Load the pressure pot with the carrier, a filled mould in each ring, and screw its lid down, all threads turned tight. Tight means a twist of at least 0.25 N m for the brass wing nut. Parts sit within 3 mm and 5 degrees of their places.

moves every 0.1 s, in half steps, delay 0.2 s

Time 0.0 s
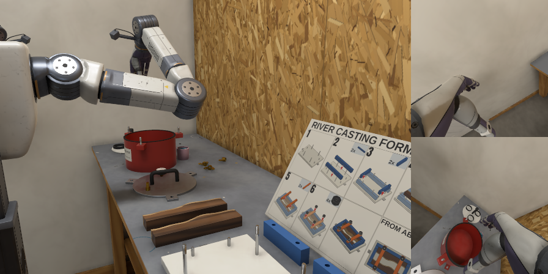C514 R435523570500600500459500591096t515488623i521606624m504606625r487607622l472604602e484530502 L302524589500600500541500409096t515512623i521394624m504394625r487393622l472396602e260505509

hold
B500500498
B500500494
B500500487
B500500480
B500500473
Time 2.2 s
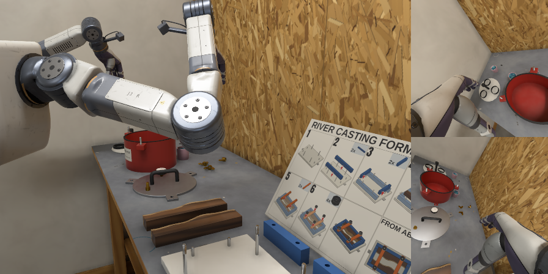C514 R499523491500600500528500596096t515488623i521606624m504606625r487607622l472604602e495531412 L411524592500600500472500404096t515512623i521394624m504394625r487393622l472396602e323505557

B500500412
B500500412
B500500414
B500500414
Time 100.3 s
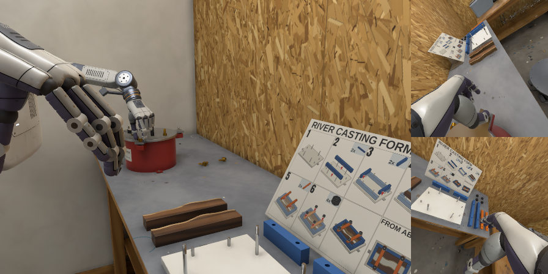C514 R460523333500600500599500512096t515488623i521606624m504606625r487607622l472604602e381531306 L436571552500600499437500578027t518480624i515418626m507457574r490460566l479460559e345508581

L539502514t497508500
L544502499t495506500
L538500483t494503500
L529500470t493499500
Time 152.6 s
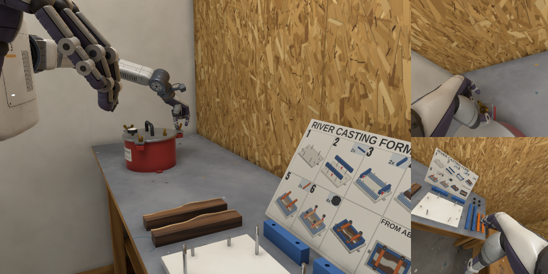C514 R460507333500600500599500512096t515488623i521606624m504606625r487607622l472604602e381514306 L470571606500600500442500419033t521485625i515419625m506457574r490460566l478461560e375498585

L517502541t493500500
L530502529t493497499
L540500516t494493499
L543500498t497492499
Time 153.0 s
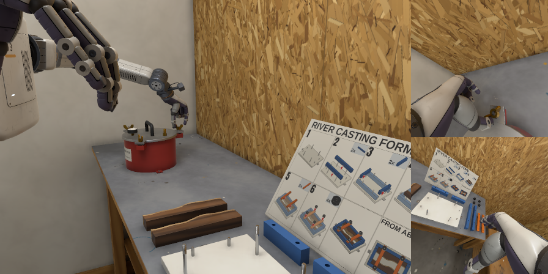C514 R460507333500600500599500512096t515488623i521606624m504606625r487607622l472604602e381514306 L469572613500600499442500419042t518495625i515419625m506457574r490460566l478461560e375498585

L540500482t500490500
L529498467t503491500
L519498457t506492501
L502498453t508495501
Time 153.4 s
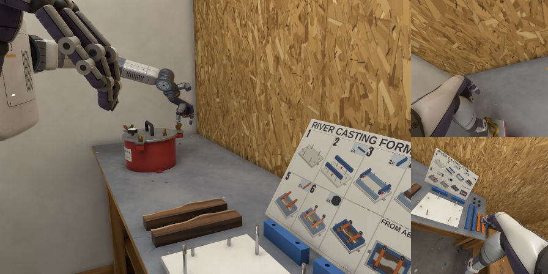C514 R460507334500600500599500512096t515488623i521606624m504606625r487607622l472604602e381514306 L476572614500600499442499419038t508491623i515419625m506457574r490460566l478461560e382499584

L489500457t510498501
L473502468t510503501
L462502483t506507501
L456502504t503508501
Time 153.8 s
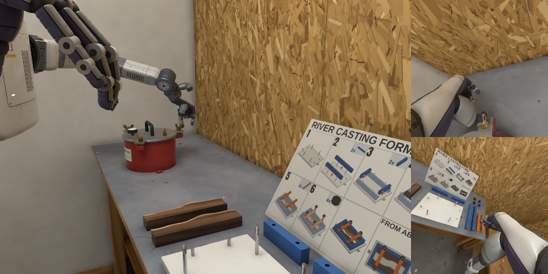C514 R460507334500600500599500512096t515488623i521606624m504606625r487607622l472604602e381514306 L477571607500600500441500419026t513479624i515419625m506457574r490460566l478461560e382499584

L459502520t500508500
L473502533t497507500
L487500540t495506500
L505500543t493504500
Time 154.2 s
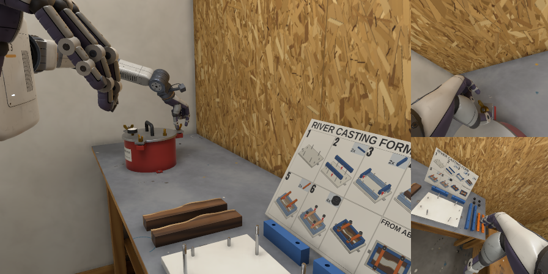C514 R460507333500600500599500512096t515488623i521606624m504606625r487607622l472604602e381514306 L470572606500600500442500419032t522485625i515419625m506457574r490460566l478461560e375498585

L518500540t492501499
L533500529t492497499e536500498
L541500514t494494500e541500496
L544500496t497491500e541498496
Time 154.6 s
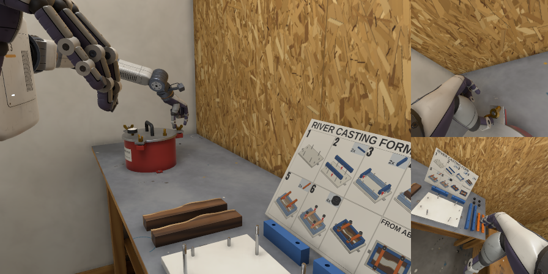C514 R460507333500600500599500512096t515488623i521606624m504606625r487607622l472604602e381514306 L469572613500600499442499419042t518495624i515419625m506457574r490460566l478461560e375499585

L540500479t500490500
L529498467t503490500
L517498459t506492501
L501500455t508495501
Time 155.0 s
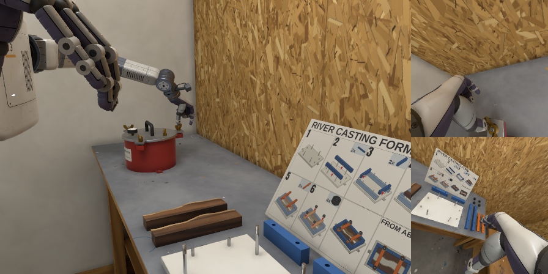C514 R460507334500600500599500512096t515488623i521606624m504606625r487607622l472604602e381514306 L476572614500600499442499419038t508491623i515419625m506457574r490460566l478461560e382498584

L486500456t510499501
L470502468t509503501
L460502484t506507501
L456502504t503508500
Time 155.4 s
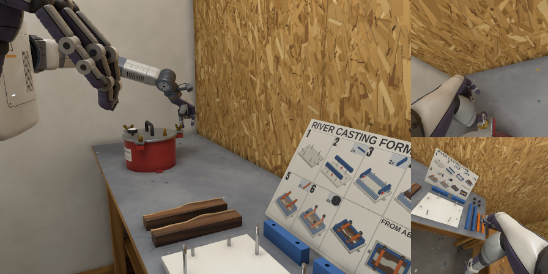C514 R460507334500600500599500512096t515488623i521606624m504606625r487607622l472604602e381514306 L477572607500600500441500419026t513479624i515419625m506457574r490460566l478461560e382498584

L460502521t500508500
L475502535t497507500
L488500542t495506500
L505500543t493504500
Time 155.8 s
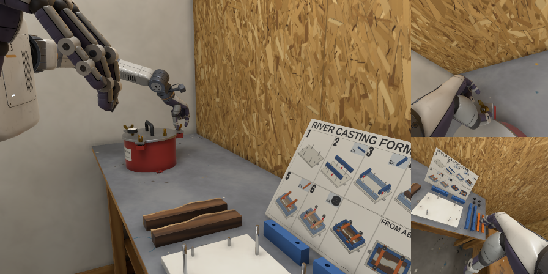C514 R460507333500600500599500512096t515488623i521606624m504606625r487607622l472604602e381514306 L469572606500600500442500419032t522485624i515419625m506457574r490460566l478461560e375498585

L520500538t492500500
L533500527t492496500
L543500510t494493500
L540500492t497492500
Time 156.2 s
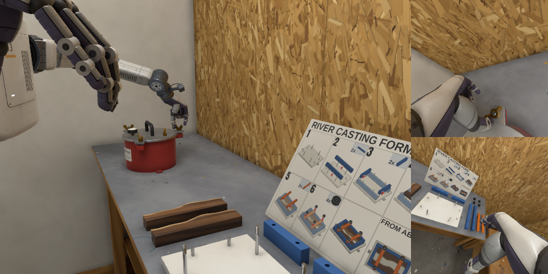C514 R460507333500600500599500512096t515488623i521606624m504606625r487607622l472604602e381514306 L469572613500600499442499419042t517495624i515419625m506457574r490460566l478461560e376498585

L533498480t501490500
L515494487t504491500
L501488502t509492500
L487470509t511494501
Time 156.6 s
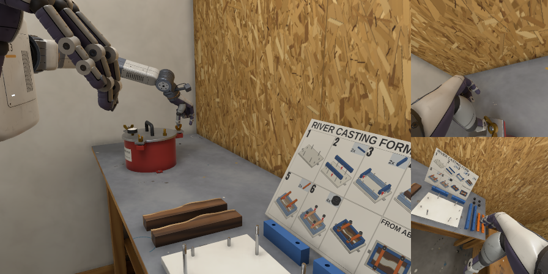C514 R460507334500600500599500512096t515488623i521606624m504606625r487607622l472604602e381514306 L475572614500600500442500419038t506491624i515419625m506457574r490460566l478461560e382499584

L480456507t510496501
L481462503t507498500
Lt501502500
Lt498504500
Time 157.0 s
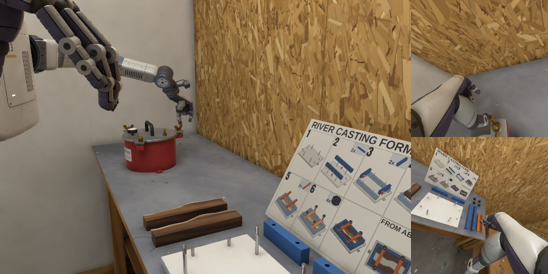C514 R460507334500600500599500512096t515488623i521606624m504606625r487607622l472604602e381514306 L474568614500600500441500419031t516484624i515419625m506457574r490460566l478461560e379498585

hold
hold
Lt499501500
L500500500
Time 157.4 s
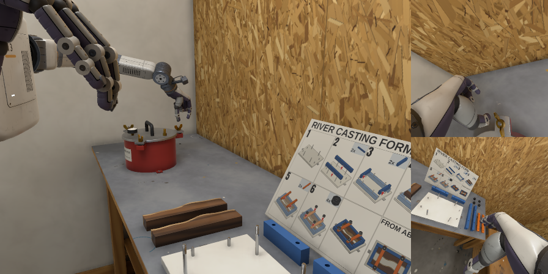C514 R460507333500600500599500512096t515488623i521606624m504606625r487607622l472604602e381514306 L473565614500600500442500419034t516486624i515419625m506457574r490460566l478461560e377498585

hold
hold
hold
hold
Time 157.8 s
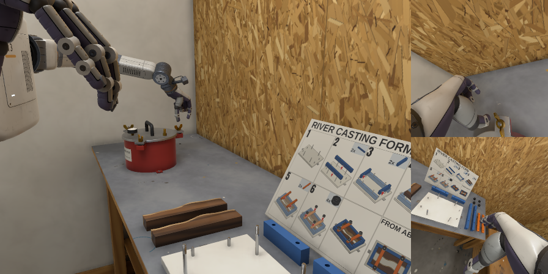C514 R460507333500600500599500512096t515488623i521606624m504606625r487607622l472604602e381514306 L473565615500600500442500419034t515487624i515419625m506457574r490460566l478461560e377498585

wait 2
L499494496500494500500t499488500i500512500
L497486490500484500500
L493474480500470500500t500489500i500512500
L489470472500458500500t501499500i501502500
L488476468501450502500t501495499i501507499m500500498r500500498l501500498e524492500
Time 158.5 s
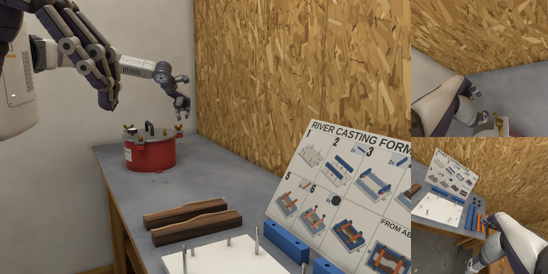C514 R460507334500600500599500512096t515488623i521606624m504606625r487607622l472604602e381514306 L472564613500600499447500415020t514477624i515429625m506457574r490460566l478461560e377498585

L487492466501446502500t500497500i500503500m500500501r500501500l501500500e531492497
L487514466501446502500t500501500i499500500m500500501r500500501
L488528471500450500500t500497499i500503499m500500501r500500501l500500501
L490530477500460500500t500501500i500499500
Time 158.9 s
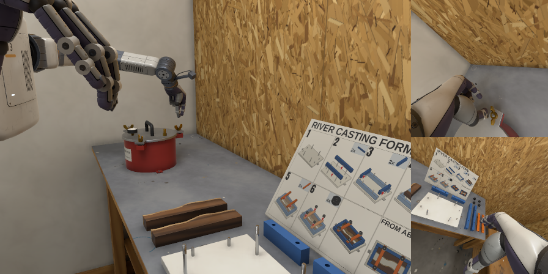C514 R460507333500600500599500512096t515488623i521606624m504606625r487607622l472604602e381514306 L470560607500600500478500402013t515473624i515434625m506457574r490460565l479461559e381496585

L494524484500472500500t500496499i500504499l500500499
Lt500493499i501507499m500500497r500500497l500500498
L497506497t500489498i501510498l501500497
Lt501492498m500500497r500500497
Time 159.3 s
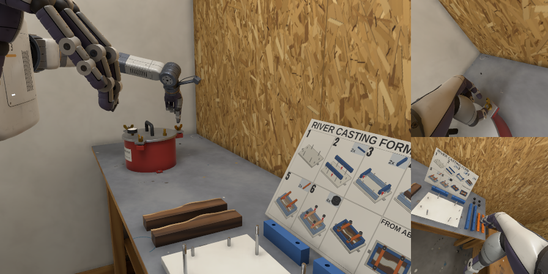C514 R460507333500600500599500512096t515488623i521606624m504606625r487607622l472604602e381514306 L468565603501600501502501400011t515472624i515435625m506457574r490460566l479461559e387498584

L500500500498500501500t500505502i499494502m500500502r500500502l500500502
L500500500r500500502l500500502
Lr500500502
Lr500500501l500500501
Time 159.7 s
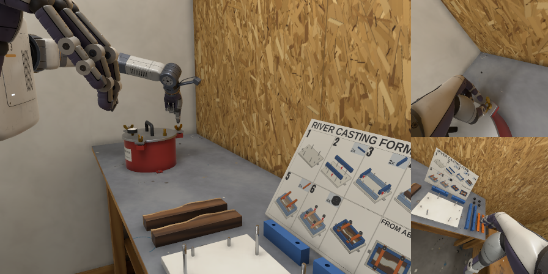C514 R460507333500600500599500512096t515488623i521606624m504606625r487607622l472604602e381514306 L468566603500600500503500400004t516467623i516439625m507457572r490460564l479461558e387498584

Lt500501500
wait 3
L500506500
L500514500500502500500
L503524500500510500500
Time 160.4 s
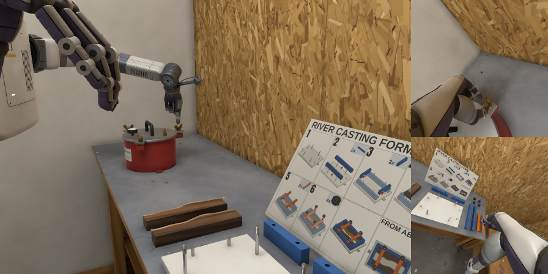C514 R460507333500600500599500512096t515488623i521606624m504606625r487607622l472604602e381514306 L468566603500600500503500400011t515472625i515435626m507457574r490460566l478461560e387498584

L503528500500524500500
L500522500500550500500
L498512501500572500500
L498504501500588500500
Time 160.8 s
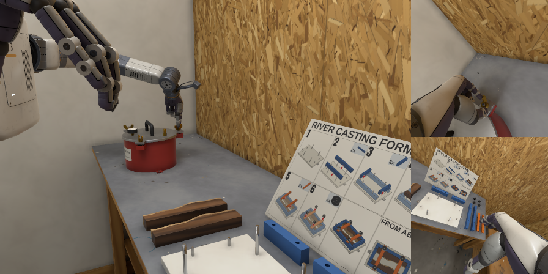C514 R460507333500600500599500512096t515488623i521606624m504606625r487607622l472604602e381514306 L468570603500600500492500400011t515472625i515435626m507457574r490460566l478461560e387499584

L499502498500596500500
L500502497499598498500
L500502500499596498500t498500500
L500500500499588498500i500501499
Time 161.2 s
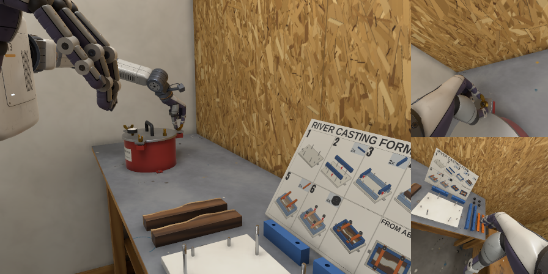C514 R460507333500600500599500512096t515488623i521606624m504606625r487607622l472604602e381514306 L468571603499600500438500421012t517472625i515434626m507457574r490460566l478461560e375498585

L500500500500578500500
L500500500500570500500t497500499
L501500502500570500500
L502500499500568497500t495500499
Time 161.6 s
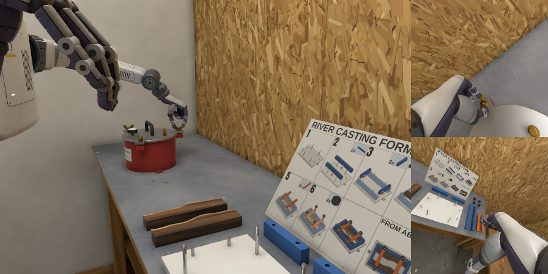C514 R460507333500600500599500512096t515488623i521606624m504606625r487607622l472604602e381514306 L468571603499600500406499466012t517472625i515433625m507457574r490460566l478461560e368497585

L502500499499570498500t496499500
L500500500500574500500t497493499i501507499m500500499r500500499l500500499
L502500499500580500500t497486497i502514497m500500497r500500497l501500497e551506501
L502498499500586500500t496482494i503519494
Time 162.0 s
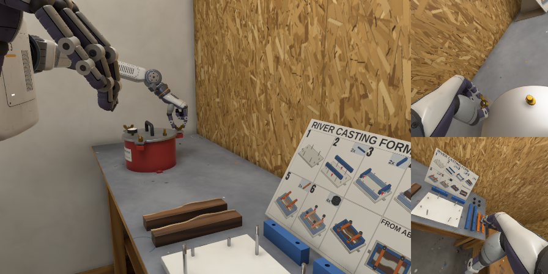C514 R460507333500600500599500512096t515488623i521606624m504606625r487607622l472604602e381514306 L468571603499600500401499510012t520472624i515432625m507457574r490460566l478461560e370498585

L502498496499592498500t495485495i503517495m500500497r500500497l501499497
L500498494499582498500t493491498i502513497m500500497r500500497l501499497
L499498493499562498500t491496499i502509498m500500497
L495498494500538500500t489500500i501507498m500500497r500500497l500500498
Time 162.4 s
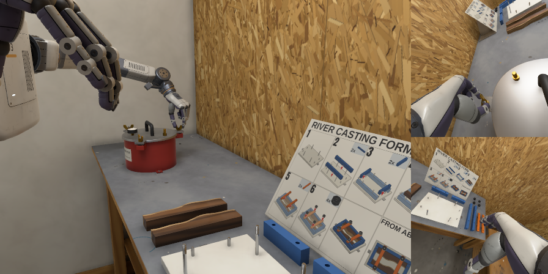C514 R460507334500600500599500512096t515488623i521606624m504606625r487607622l472604602e381514306 L469571604500600500421500561004t526464622i515435625m507457570r490460562l479461556e381500585

Lt487502501i501506499m500500497l500500498
Lt487503501i501504499m500499498r500499498l500499499
Lt486504501i501503499m500499500r500498500l500499500
Lt486504501m499500502r500499501l500500502
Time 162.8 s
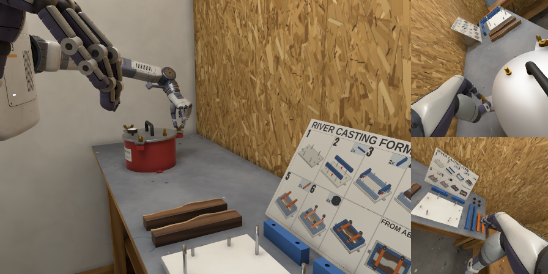C514 R460507334500600500599500512096t515488623i521606624m504606625r487607622l472604602e381514306 L469571603501600500435501576004t529465622i515435625m507456566r490460559l479460553e390502583

L492500494501504502500t488505502i501502500
L490500495501494502500t488506502i501501500m500501503r500500502
L490502495500482503500t487508502i500498500m500500505l500500503
L488502495500460503500t487509501i500497500m500500505r500500502l500500503
L489502494501444504500t487510501i500497500m500500505r499500502
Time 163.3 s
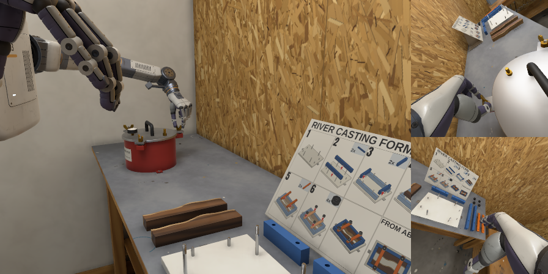C514 R460507334500600500599500512096t515488623i521606624m504606625r487607622l472604602e381514306 L469571603501600500431501573006t528467623i515434625m506457569r491459561l479460555e388502583

L489500494501432502500t488510501i500496500m500500502l500500502
L492496494501430502500t489507500m500500501r500500502
L496484495500438500500i501498500r500500502
L499472496502450499500t500499500i500502500r500501503l501501501
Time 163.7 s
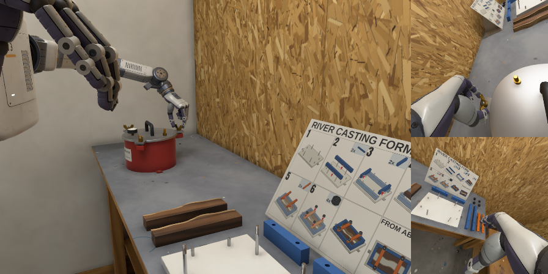C514 R460507334500600500599500512096t515488623i521606624m504606625r487607622l472604602e381514306 L467571603499600500409499542018t515476624i514430625m507457574r490459563l478460558e378499585

L499470498502468499500t504485498i501512498m500500499r500501501l501501500
L500474500502484499500t506470491i504526491m500500497r500500498l501500498
L501484502500494500500t502497500i500502500m500500501r500500501l501500500
Lt502493498i501506498m500499500r500500499l500500499
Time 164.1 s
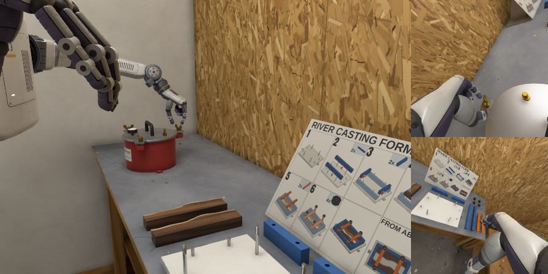C514 R460507333500600500599500512096t515488623i521606624m504606625r487607622l472604602e381514306 L467566602499600500401499513009t514470623i516436624m507457573r490460565l479461559e369497585

Lt500513504i498488504m500500502r500500502l500500501
Ll500500501
hold
L496500501i499497501
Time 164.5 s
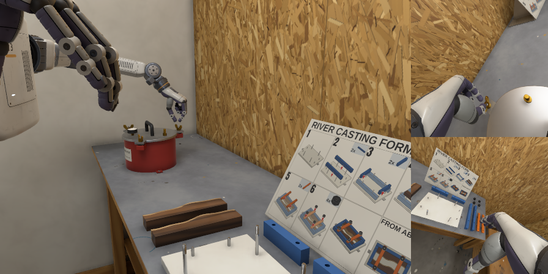C514 R460507333500600500599500512096t515488623i521606624m504606625r487607622l472604602e381514306 L467565602499600500401499512002t516466623i516440624m507457574r490460565l479461559e368497585

L485496505501496502500
L465490514501490504500
L443484525504484507500
Re501500502 L420480532503476510500e430504492
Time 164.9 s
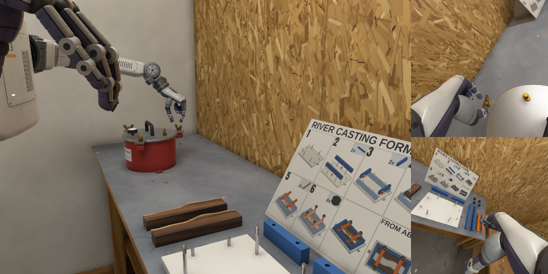C514 R460507333500600500599500512096t515488623i521606624m504606625r487607622l472604602e381514306 L465565603498600501401498510011t515472624i515434625m507457574r490460566l479461560e367497585

L402482534503468510500e415514486
L384486534503458510500e397528478
L374494532505450509500e392540469
L381500521505446506500e395550461
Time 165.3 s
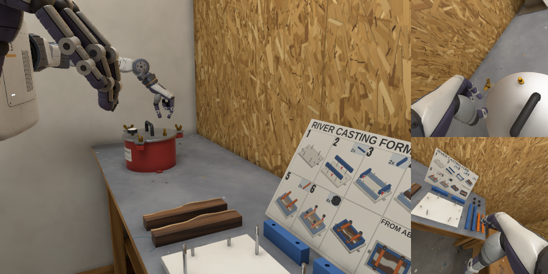C514 R460507333500600500599500512096t515488623i521606624m504606625r487607622l472604602e381514306 L450561609492600502401492493012t515472624i515434625m507457574r490460566l479461560e355497584

L389506511504442502500e400566451
L403514501503442497500e415576447
L421516494502444493500e430582444
L437520488502446490500e446582443
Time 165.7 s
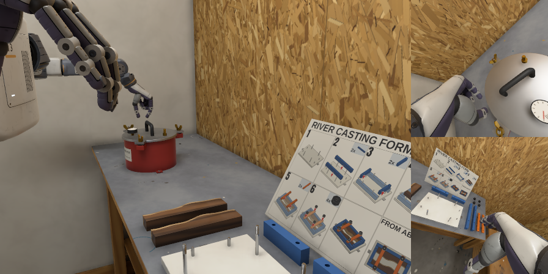C514 R460507333500600500599500512096t515488623i521606624m504606625r487607622l472604602e381515306 L426561613489599502410491457012t515472624i515434625m507457574r490460566l479461560e334507577

L453516485501452489500e460576447
L470512484501462489500e475562456
L480508486502472490500e483548465
L489506491500482494500e492530478
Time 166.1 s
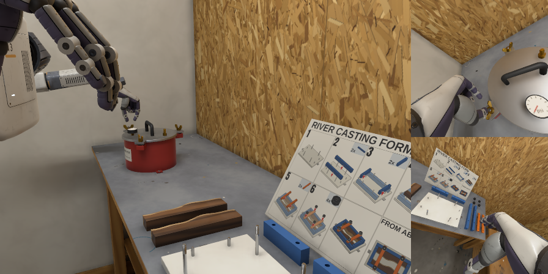C514 R460507333500600500599500512096t515488623i521606624m504606625r487607622l472604602e381515306 L415565610496600500429497429012t515472624i515434625m507457574r490460566l479461560e323522566

L495504497500492497500
L500500500
hold
hold
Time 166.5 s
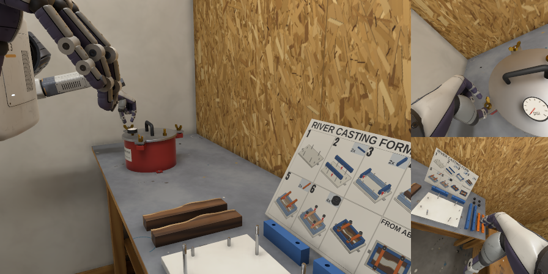C514 R460507333500600500599500512096t515488623i521606624m504606625r487607622l472604602e381515306 L413566609500600500438500422012t515472624i515434625m507457574r490460566l479461560e321529561

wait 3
L500508500
L500516500500502500500
L500524500500510500500
L498526501500524500500
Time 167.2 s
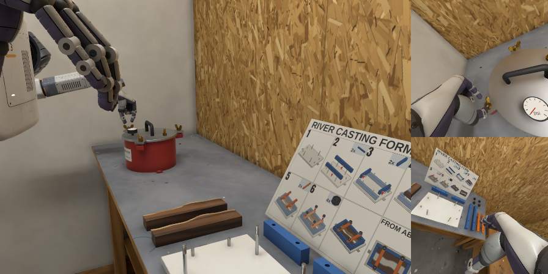C514 R460507333500600500599500512096t515488623i521606624m504606625r487607622l472604602e381515306 L413566609500600500437500422012t515472624i515434625m507457574r490460566l479461560e321529561

L500522500497550500500e487488498
L498514501497574500500e490480503
L500504500500590500500e500476513
L500500500502596499500e513478521
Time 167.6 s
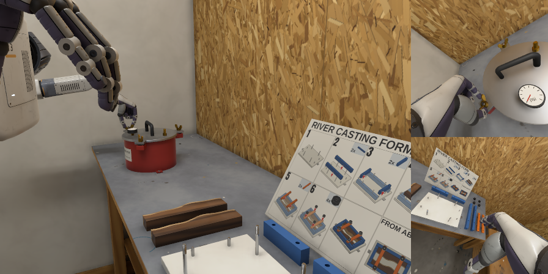C514 R460507333500600500599500512096t515488623i521606624m504606625r487607622l472604602e381515306 L413571608499600499421499438012t515472624i515434625m507457574r490460566l479461560e319528560

L500500500500600497500t497500500e530488529
L502500499499600498500
L502500499499602498500t495500500e558492543
L502500499500602500500t494500500i501503499
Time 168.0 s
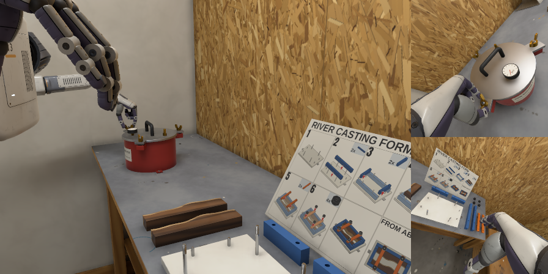C514 R460507333500600500599500512096t515488623i521606624m504606625r487607622l472604602e381515306 L413571609500600500400500497013t519472624i515433626m507457574r490460566l479461560e321524564

L500500497502604499500t493499500
L500500497502604499500t491499500e578464551
L500500497500598500500t490499500i501504500
L499500498500594500500t488499499
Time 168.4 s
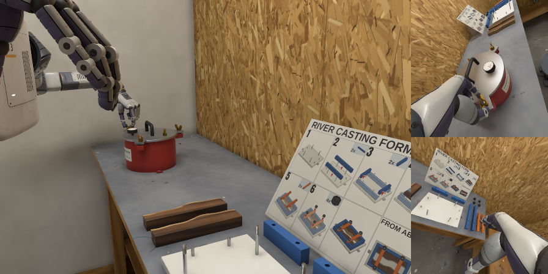C514 R460507334500600500599500512096t515488623i521606624m504606625r487607622l472604602e381515306 L413571609500600500420500559013t521472625i515432625m507457574r490460566l479461560e333521573

L497500497500574500500t485499499i501505499e565438536
L495500497500552500500t483499499
L495500497498530501500t481500499i502507499
Lt479500498i502507498
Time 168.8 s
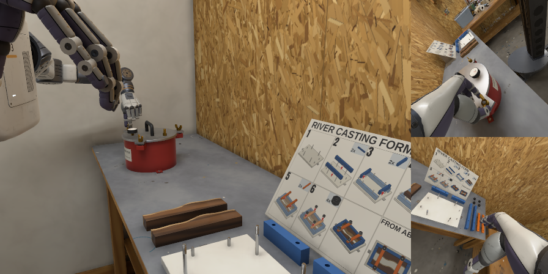C514 R460507334500600500599500512096t515488623i521606624m504606625r487607622l472604602e381515306 L414571609500600500461500592013t525472625i514431626m507457574r490460566l479461560e347512580

L495502497t478499498i502508499
L495502497t476499497i502508498
Lt474499497i502508498
L495502497501500502500t472503496i502504498e493492498
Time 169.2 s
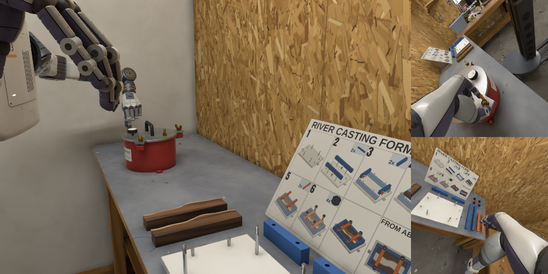C514 R460507334500600500599500512096t515488623i521606624m504606625r487607622l472604602e381515306 L414571609500600499467501595013t524472625i514432626m507457574r490460566l479461560e350508582

L493502498501488502500e483496496
L493502498503466500500t472504497i502503499
L493500498503444500500t472504497
L495490494503432500500t474505497
